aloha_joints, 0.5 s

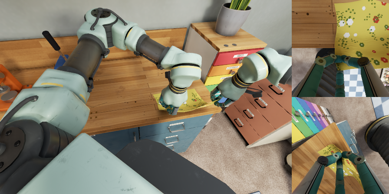R joints 96 18 -102 86 -112 80 61, 566 -13 926, 17 16 -97, -95 27 -12, 0, tips 0 -5 148, 8 7 149, -7 2 148. L joints 99 32 -103 125 -126 104 45, 406 148 927, 10 11 -99, 96 -27 7, 0, tips 0 9 143, 5 0 142, -5 -5 143. Torso joints 341. Camera 79 56 1374, 55 35 -76, 55 -83 1
[1.736, 0.559, -1.798, 2.173, -2.197, 1.806, 0.777, 0.00, 0.000, 0.009, 0.143, 0.005, 0.000, 0.142, -0.005, -0.005, 0.143, 1.674, 0.316, -1.779, 1.501, -1.948, 1.395, 1.063, 0.00, 0.000, -0.005, 0.148, 0.008, 0.007, 0.149, -0.007, 0.002, 0.148, 0.341]

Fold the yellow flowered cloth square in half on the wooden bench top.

[1.729, 0.598, -1.759, 2.137, -2.117, 1.782, 0.709, 0.10, 0.000, -0.008, 0.133, -0.015, 0.009, 0.126, 0.016, 0.009, 0.125, 1.703, 0.274, -1.795, 1.434, -1.901, 1.464, 0.993, 0.27, 0.000, 0.023, 0.128, -0.025, -0.015, 0.119, 0.025, -0.015, 0.119, 0.341]
